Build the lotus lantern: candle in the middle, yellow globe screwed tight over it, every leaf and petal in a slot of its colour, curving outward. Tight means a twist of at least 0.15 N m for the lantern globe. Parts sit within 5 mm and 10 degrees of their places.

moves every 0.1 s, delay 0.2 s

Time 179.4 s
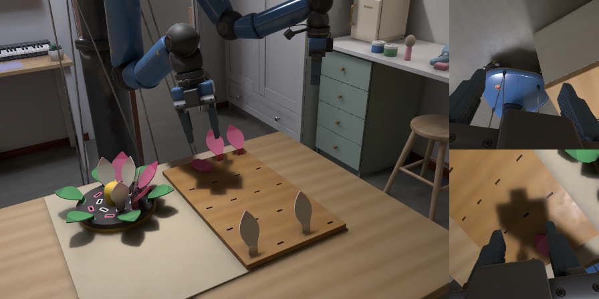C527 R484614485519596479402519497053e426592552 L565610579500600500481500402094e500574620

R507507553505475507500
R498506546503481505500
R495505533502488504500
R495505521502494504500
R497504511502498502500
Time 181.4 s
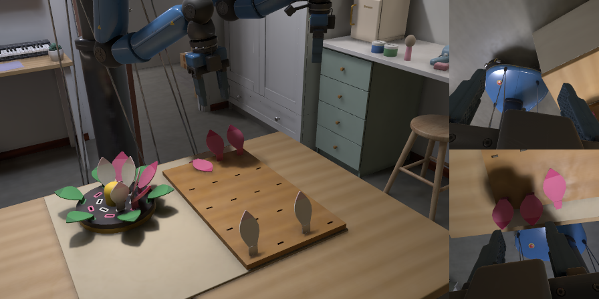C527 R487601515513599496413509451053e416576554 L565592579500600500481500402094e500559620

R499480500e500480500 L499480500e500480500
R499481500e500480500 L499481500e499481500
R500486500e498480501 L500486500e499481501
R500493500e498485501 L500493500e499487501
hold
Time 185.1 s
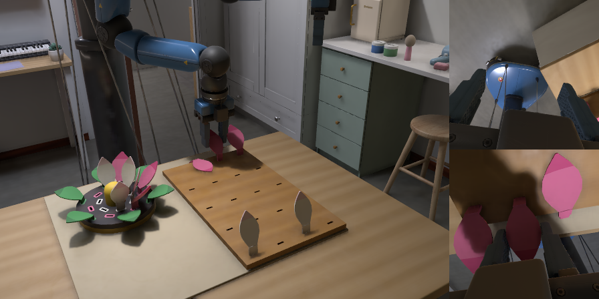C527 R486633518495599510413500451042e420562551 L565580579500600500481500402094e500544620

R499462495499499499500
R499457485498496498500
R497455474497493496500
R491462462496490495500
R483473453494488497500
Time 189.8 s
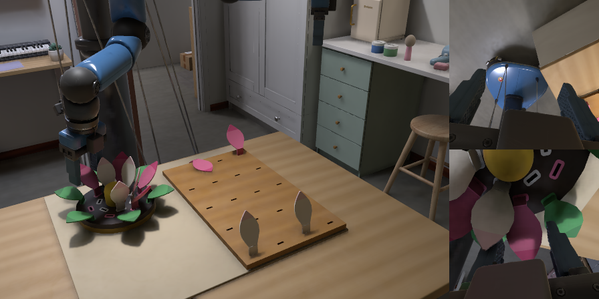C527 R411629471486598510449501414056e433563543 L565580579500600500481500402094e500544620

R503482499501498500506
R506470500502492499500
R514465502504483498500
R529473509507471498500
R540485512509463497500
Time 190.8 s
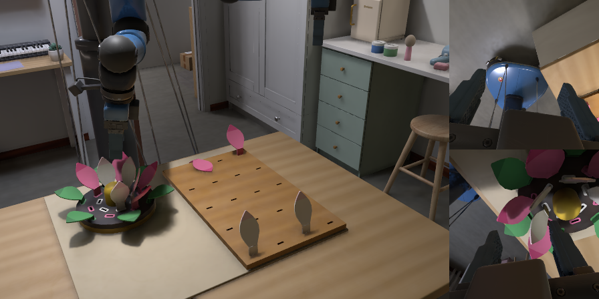C527 R433614475481597514520518404062e433563546 L565580579500600500481500402094e500544620

R540508506511455492500
R539509509511456492500
R539509512512457492500
R538510516513457491500
R537511520514458491500
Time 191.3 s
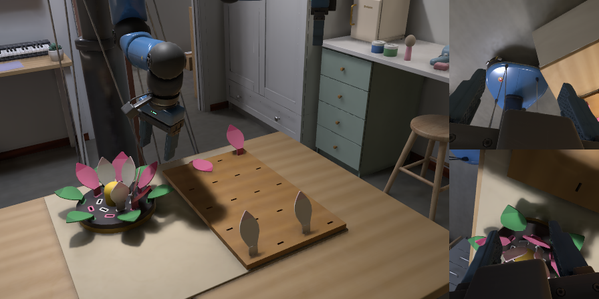C527 R456618479479596517586526456062e434563541 L565580579500600500481500402094e500544620

R536513525515460491500
R533516529515463492500
R527518530515469494500
R518518528514477496500
R507516520510487499500
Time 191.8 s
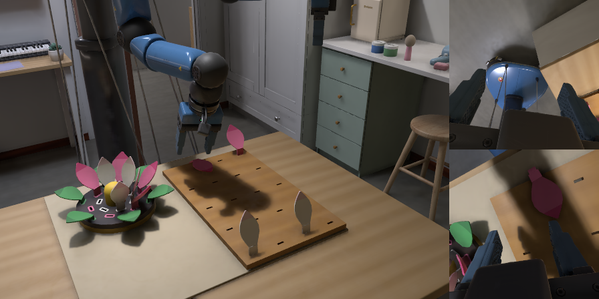C527 R475625491476594526592514536062e438563537 L565580579500600500481500402094e500544620

R500512510506494501500
R498507504
R499502501
hold
hold
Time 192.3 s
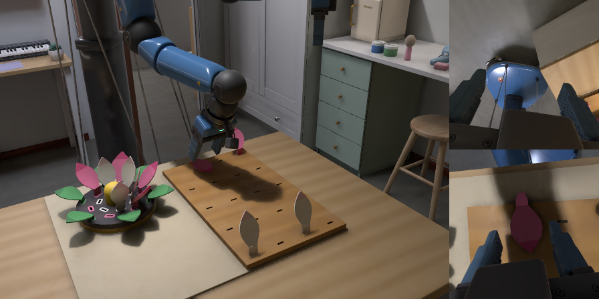C527 R479632500470589535581505559062e442562535 L565580579500600500481500402094e500544620

hold
R499502501
R499504502
R499505502
R499505502
R498505502501499500500
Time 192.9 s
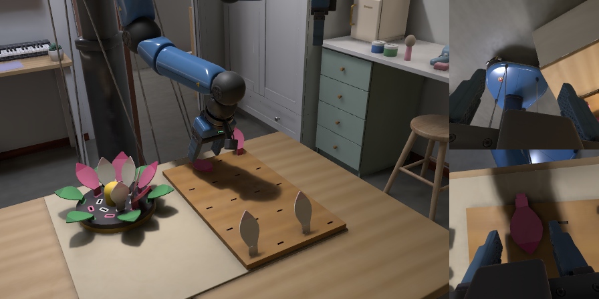C527 R479633501470589535581505558062e441562535 L565580579500600500481500402094e500544620

R498505502
R499505502
R499505502
R498505502
R498504503
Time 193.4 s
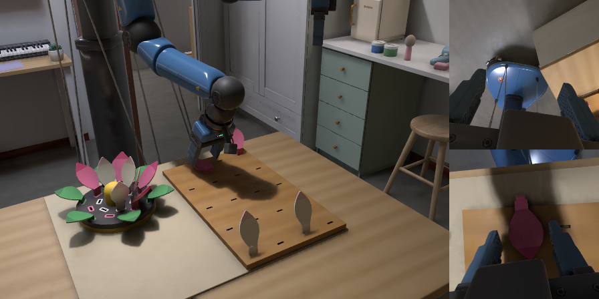C527 R478636502470589535581504559062e442562535 L565580579500600500481500402094e500544620

R498504503
R498504502
R498505502
R499505501
R500505500
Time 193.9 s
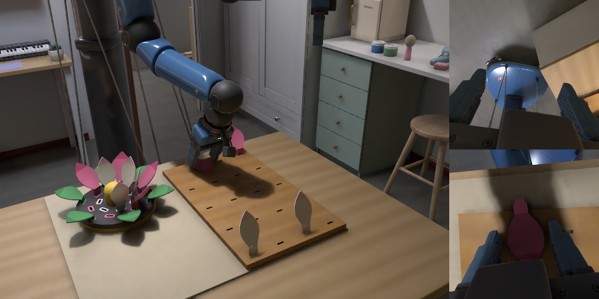C527 R477639503470588535581504559062e441562536 L565580579500600500481500402094e500544620

hold
R500500500
hold
hold
hold
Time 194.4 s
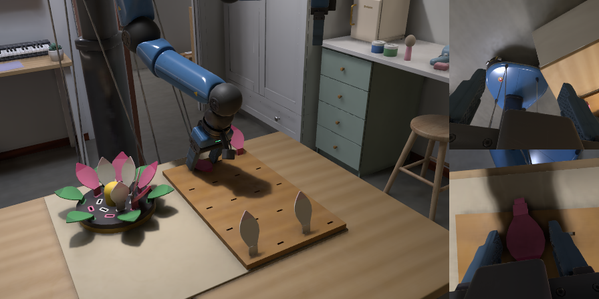C527 R477640504470589535581504559062e441562536 L565580579500600500481500402094e500544620

hold
hold
R500500500500500500475
hold
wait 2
R499499500
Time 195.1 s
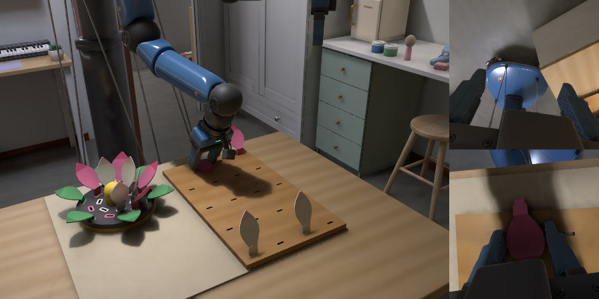C527 R477640504470588535581504559050e441562536 L565580579500600500481500402094e500544620

R499494500
R499488499499501499500
R493481498497502499500
R485475495494505499500
R472473490491511500500
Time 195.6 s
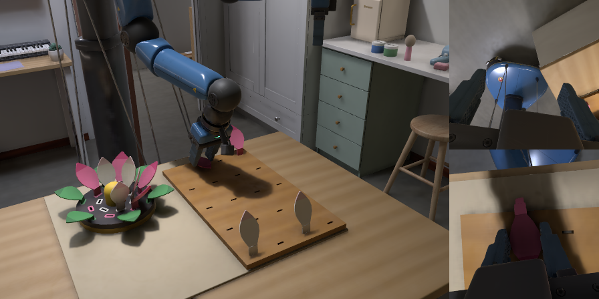C527 R477637503471589534581504558040e440563537 L565580579500600500481500402094e500544620

R459473484487517502500
R453474478485521505500
R453475473483524508500
R455476469482526510500
R457478465481528510500
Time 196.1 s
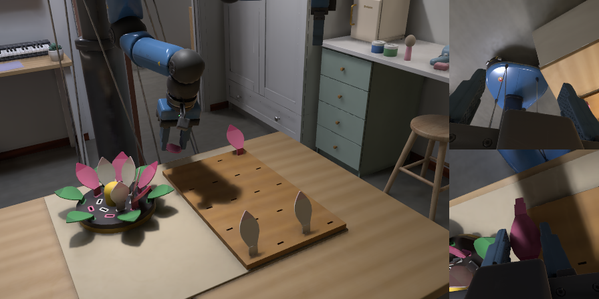C527 R458622494476595521594517531040e430563548 L565580579500600500481500402094e500544620

R459480462481529510500
R460481460482529509500
R460482458482529508500
R459485457481529506500
R459491457479527504500
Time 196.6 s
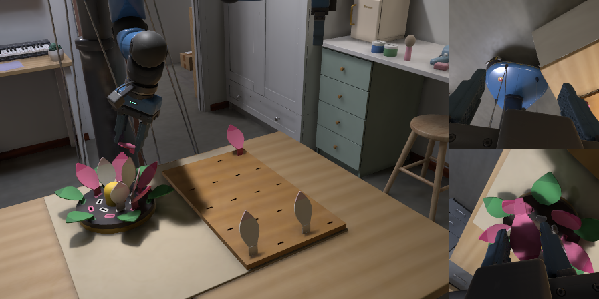C527 R436611474468595503590531470040e431563549 L565580579500600500481500402094e500544620

R457497458478526502500
R457509462478524501500
R461521468479521500500
R479530483484517499500
R499534497489513499500
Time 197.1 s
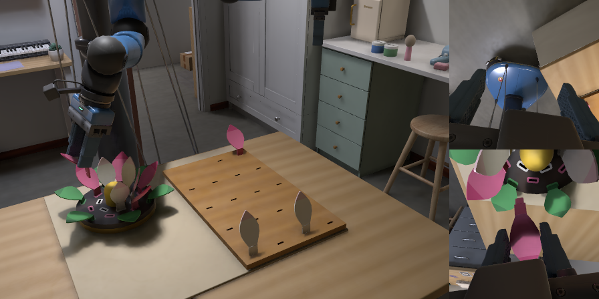C527 R414611451463591485562513423040e433563540 L565580579500600500481500402094e500544620

R510528504494508499500
R511518506
R507508504
hold
hold
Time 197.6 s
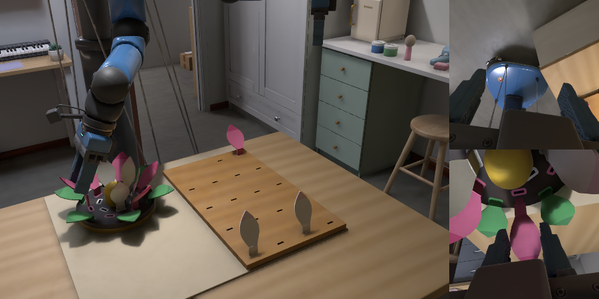C527 R414624450461590479549500413040e433563542 L565580579500600500481500402094e500544620

hold
R500500499500501500500
R500502499500502499500
R500504500500502499500
R500505500
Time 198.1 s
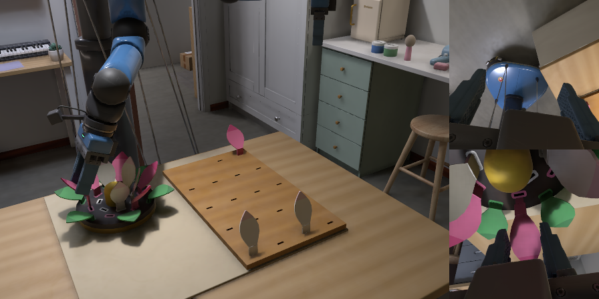C527 R414625450461590479548500412040e433563542 L565580579500600500481500402094e500544620

R500505500
R500505500
R500506501
R500505500
R500504500
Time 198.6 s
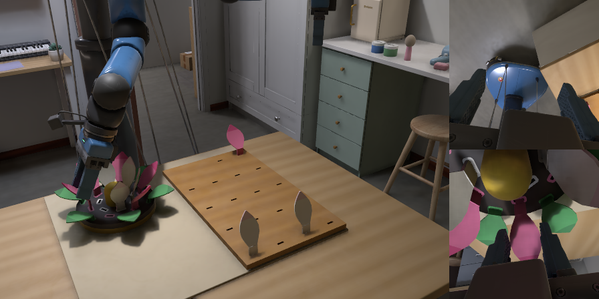C527 R414628450462590480547500412040e433563541 L565580579500600500481500402094e500544620

hold
hold
R499499501500500500516
hold
R500500500
hold
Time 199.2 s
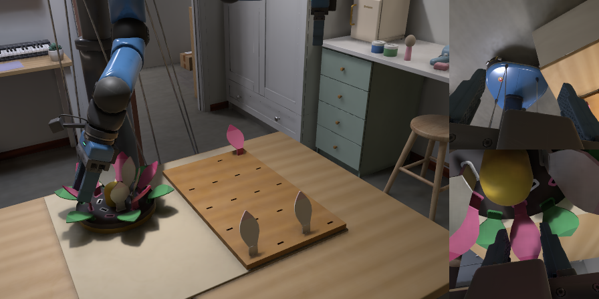C527 R414629450462590479547500412040e433563541 L565580579500600500481500402094e500544620

hold
R502495501
R505489502500500500504
R512480504501498500500
R520470507503495501500
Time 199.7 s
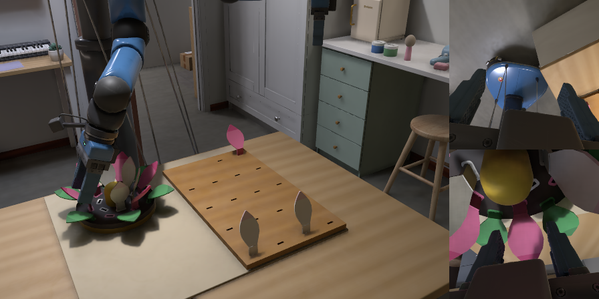C527 R415628450462590480547500411056e433563541 L565580579500600500481500402094e500544620

R533469512505490501500
R547476516507485501500
R555485521508480500500
R558493525510477498500
R557500529511475496500
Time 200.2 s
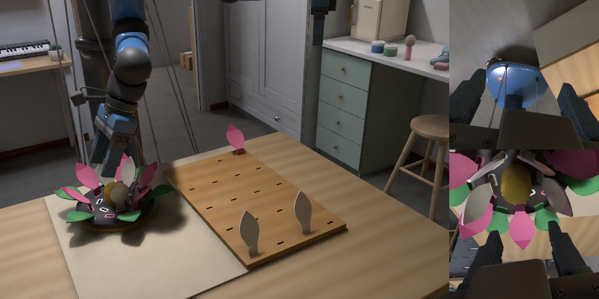C527 R429615456463591480559506419060e432563546 L565580579500600500481500402094e500544620

R555504532510473495500
R553506536509471495500
R551507539509470495500
R549508541508470494500
R547508543507470493500
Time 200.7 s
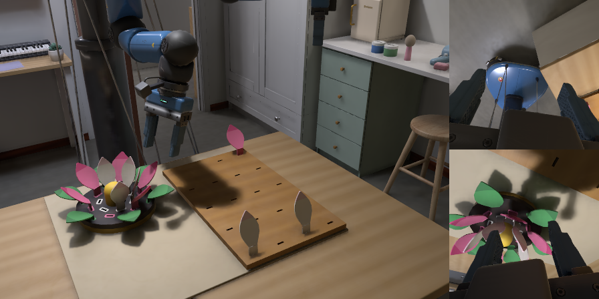C527 R460614473477596482590514458060e429563550 L565580579500600500481500402094e500544620

R545508545505470493500
R542508548504471494500
R539507551503473494500
R536507552502476494500
R531507549501480496500
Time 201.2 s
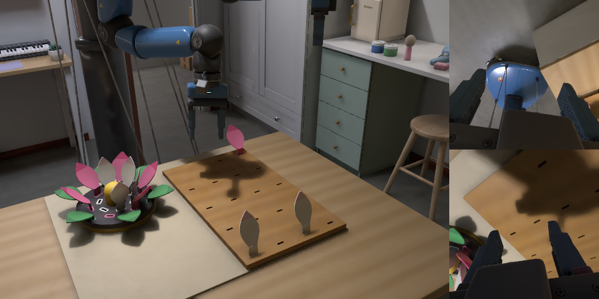C527 R484618498496599485599506514060e421562552 L565580579500600500481500402094e500544620

R525507544501484498500
R518509532501489498500
R510511518501495499500
R505509508500498500500
hold
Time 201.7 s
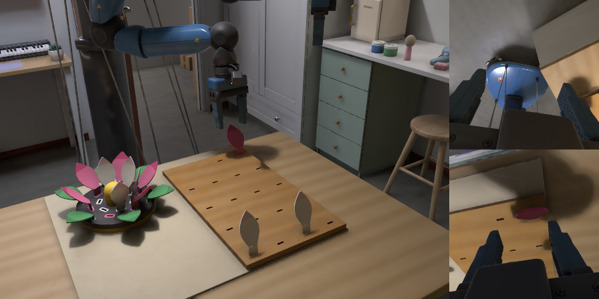C527 R499622522506599487588501547060e417562548 L565580579500600500481500402094e500544620

hold
R500501500
R500504500500500499500
R500508499
R501514499500500499500
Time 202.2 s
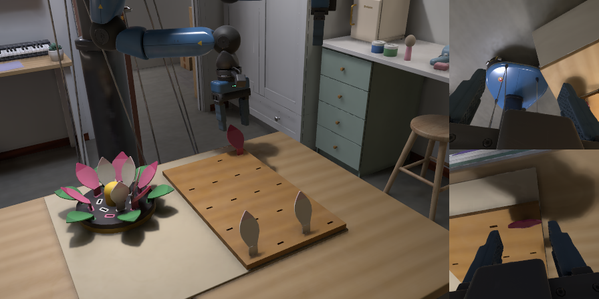C527 R500625524507599487587501548060e417562547 L565580579500600500481500402094e500544620

R502518498
R501515498
R501510499500500499477
R500505500
hold
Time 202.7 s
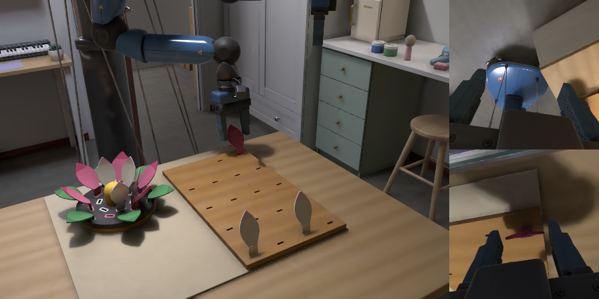C527 R500632524508599487587499548060e418562547 L565580579500600500481500402094e500544620

hold
hold
hold
R500498500
R500489500
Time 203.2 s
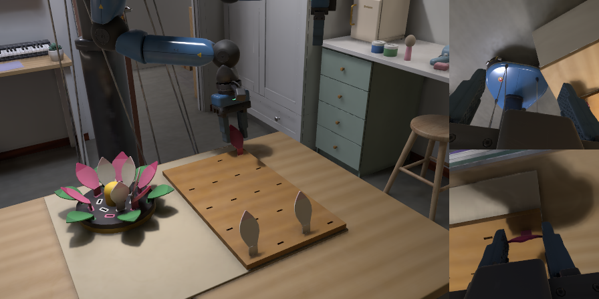C527 R500633524509599487588499548043e418562547 L565580579500600500481500402094e500544620

R499479499500501500500
R496473492500507499500
R492471482501514498500
R487476468502522498500
R482484456502529497500
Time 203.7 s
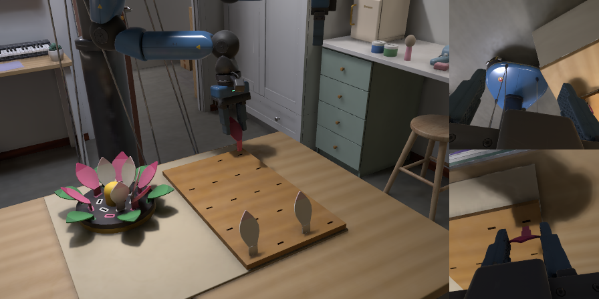C527 R500625522509599487590498544040e417562548 L565580579500600500481500402094e500544620

R481490451502534496500
R481493450502538495500
R481495452502540495500
R481497454502540495500
R481498455502541495500
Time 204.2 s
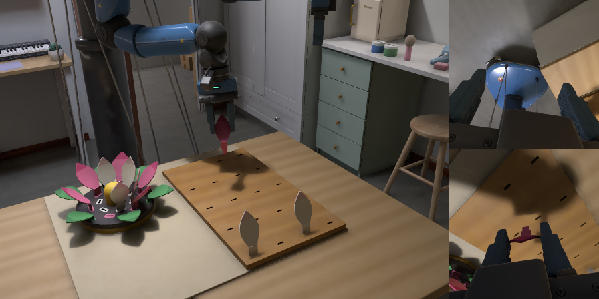C527 R491617499509599487599490489040e421562553 L565580579500600500481500402094e500544620

R482498455502542495500
R482498457503542495500
R481498458503542495500
R480498459504542495500
R480499460505543496500
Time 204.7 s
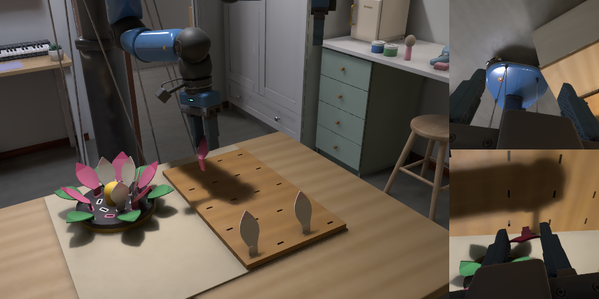C527 R482615474508599486561484422040e431563547 L565580579500600500481500402094e500544620

R478499461506542497500
R476498462506542497500
R475498463506542498500
R472499465506542499500
R468498467506541500500
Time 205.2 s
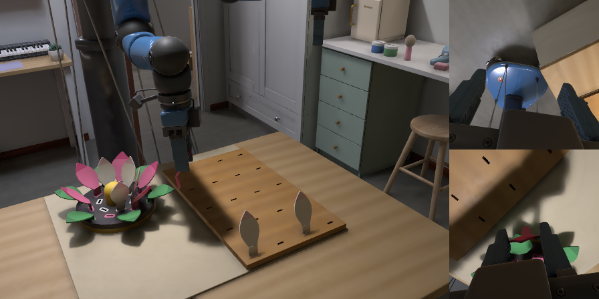C527 R471615452506599491484492402040e438562532 L565580579500600500481500402094e500544620

R464498470507541501500
R460499474507540502500
R455500479506539502500
R450504490505537503500
R450509501505534504500
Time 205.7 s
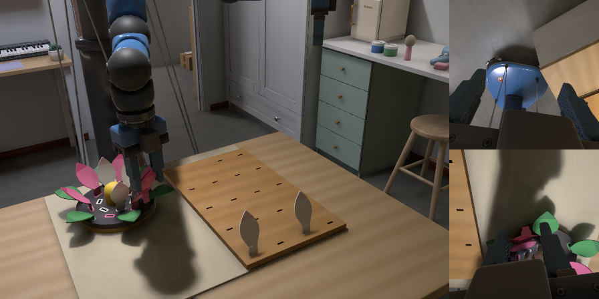C527 R453614434502600501419502442040e438557512 L565580579500600500481500402094e500544620

R462517513503528503500
R477522521502521502500
R489520521501513502500
R497513515500506501500
R501507508
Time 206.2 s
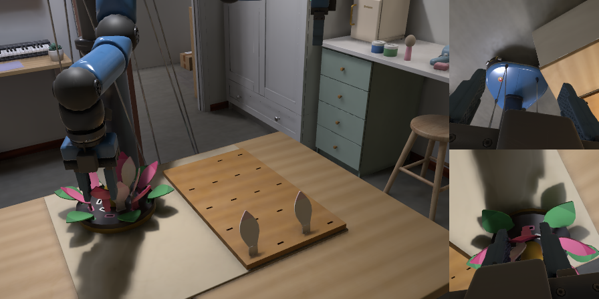C527 R430621435500600508400501497040e432557510 L565580579500600500481500402094e500544620

hold
hold
hold
hold
R500501500501499500500
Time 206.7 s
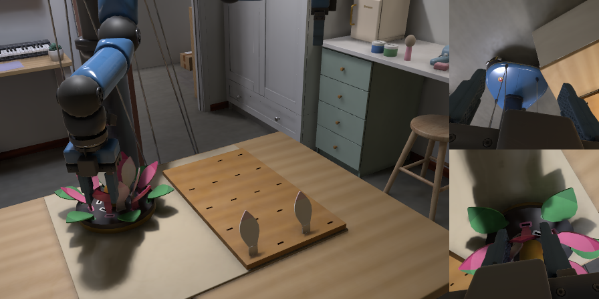C527 R430625439500600508400500502040e432558514 L565580579500600500481500402094e500544620

R500503499501498500500
R500504499
R499505500
R499506501
R500505500
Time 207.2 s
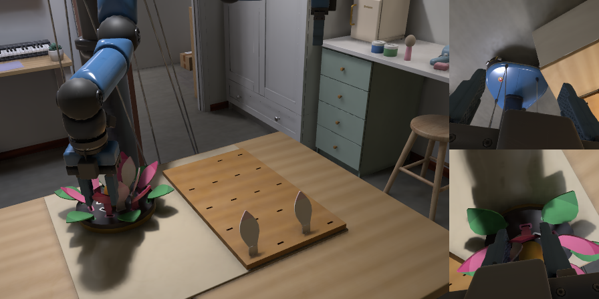C527 R430626439500600509400500500040e432558513 L565580579500600500481500402094e500544620

R500505500
R500504500
R500502500
hold
R500500500
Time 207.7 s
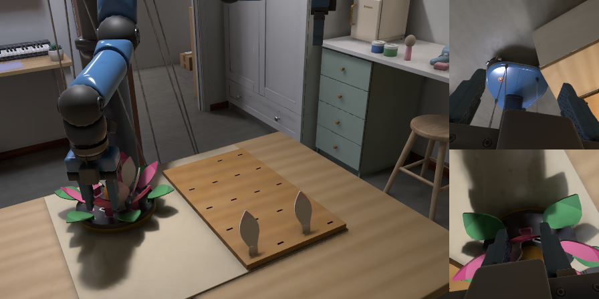C527 R430629439500600509400500500040e432557513 L565580579500600500481500402094e500544620

hold
R500500500500500500516
hold
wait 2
R500497500
R499492500
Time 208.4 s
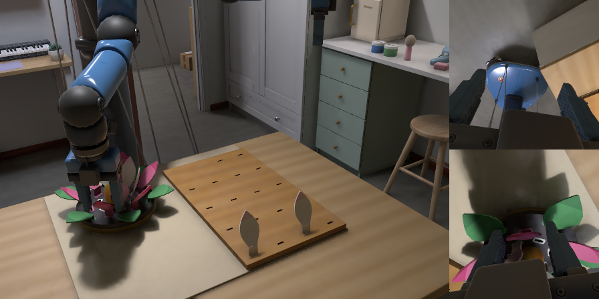C527 R430630439500600509400500500056e432557512 L565580579500600500481500402094e500544620

R501484499500501500462
R505474497501503500500
R514470495500507500500
R532477492497513500500
R548486489495518499500
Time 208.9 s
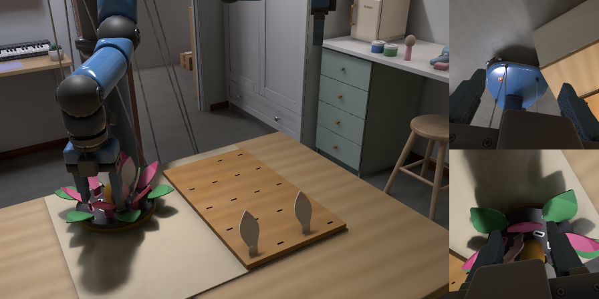C527 R431623438500600510400500502056e432557512 L565580579500600500481500402094e500544620

R554494488494522498500
R554498487493524497500
R554500486492526496500
R554499484492527495500
R553499484492526493500
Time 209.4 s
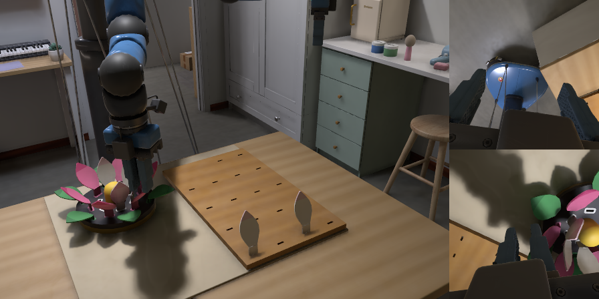C527 R455616433504600500407504537018e438557512 L565580579500600500481500402094e500544620

R553500484492525492500
R554500484493524492500
R553499485494522493500
R546500487495517494500
R537501489497511495500
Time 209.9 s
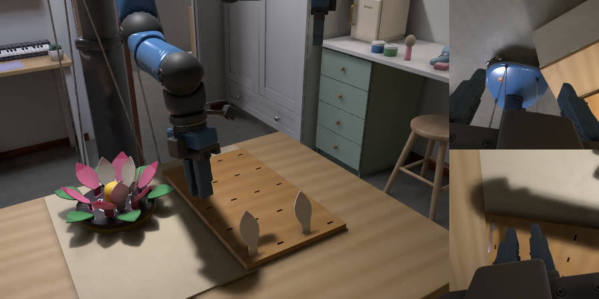C527 R485615425512598482436521574018e447555510 L565580579500600500481500402094e500544620

R522504493498506497500
R510506496
R503504498
hold
hold
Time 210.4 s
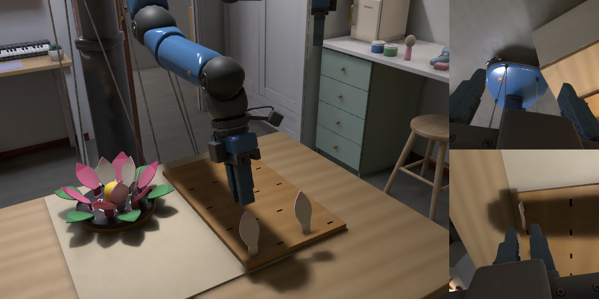C527 R502617421514596475453529584018e455551505 L565580579500600500481500402094e500544620

hold
R500502500
R501506498
R501511496
R501515496499501500500
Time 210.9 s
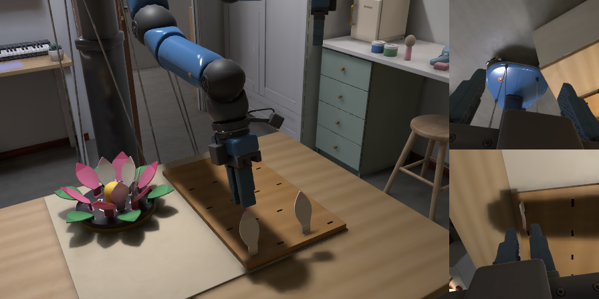C527 R503618421514596475453529583018e455551505 L565580579500600500481500402094e500544620

R502517496
R502515496
R502511496
R501507498500500500495
R500503499
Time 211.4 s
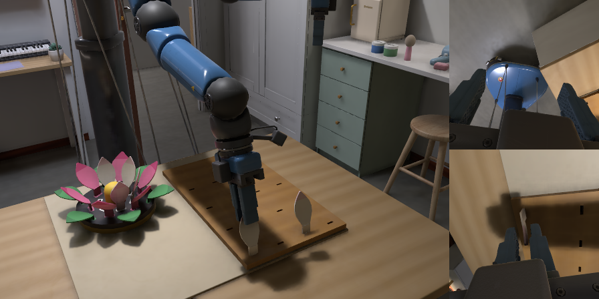C527 R504626418514596474454530584018e457548501 L565580579500600500481500402094e500544620

hold
R500499501500500500496
R500499501
R500500500500500500497
hold
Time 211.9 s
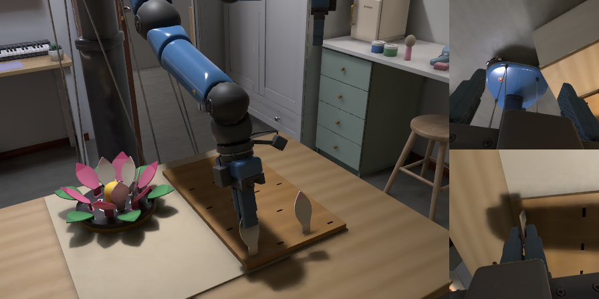C527 R504628418514596474454530584008e458547499 L565580579500600500481500402094e500544620

hold
R500498499
R500489499500500500497
R498479500500499500500
R489474502500495501500
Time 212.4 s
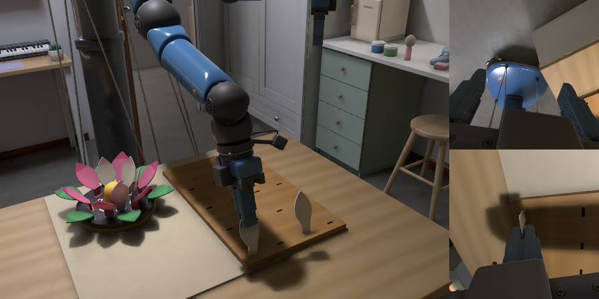C527 R504627418514596475454529584003e458547499 L565580579500600500481500402094e500544620

R476475506501490502505
R461479509503482504500
R450483510504475505500
R446486510505470505500
R446488510506466506500
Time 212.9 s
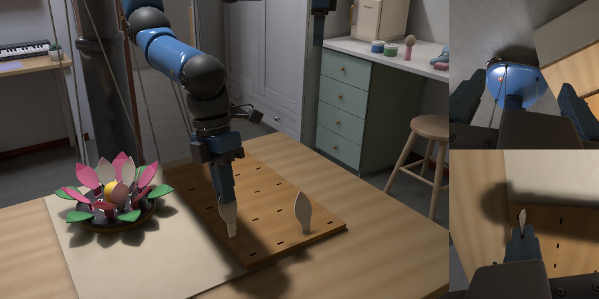C527 R491614420514597480436525573003e451552505 L565580579500600500481500402094e500544620

R448488510506464505500
R450488509505463503500
R450488510505462502500
R450488512505462501500
R451488514504462500500
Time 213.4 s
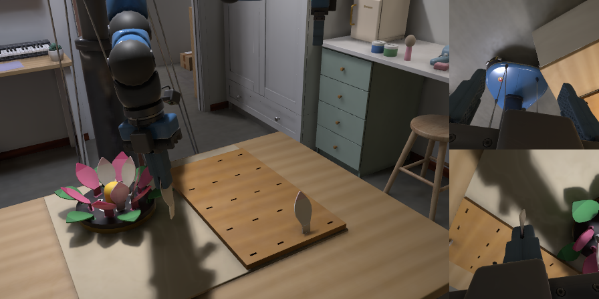C527 R463608425514599498403514519003e441554505 L565580579500600500481500402094e500544620

R452488518502462499500
R454490525498463499500
R456495531496464498500
R462507536497466498500
R468520536499468498500
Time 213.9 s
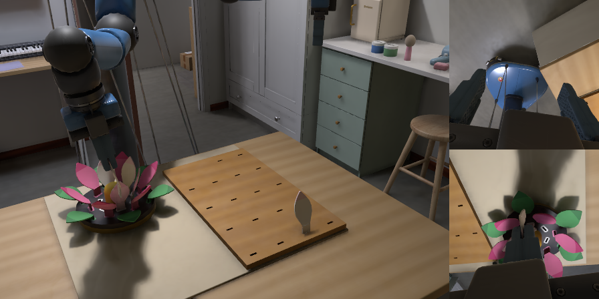C527 R436602434512599508414515451003e432555507 L565580579500600500481500402094e500544620

R479533527503474498500
R489538516506481497500
R496532507505488498500
R499521501503495499500
R500510500
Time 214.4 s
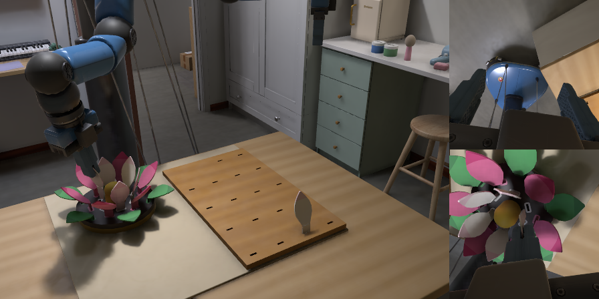C527 R424616448512598518447522418003e429559517 L565580579500600500481500402094e500544620

hold
hold
hold
hold
hold
